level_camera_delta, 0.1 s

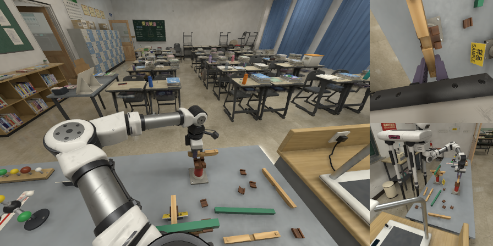R 47 481 401, 1 100 0, 10 0 -100, 17. Base. Camera 682, 0 59 81, 100 0 0

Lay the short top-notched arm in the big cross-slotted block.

R488519496500500500483 B500500500
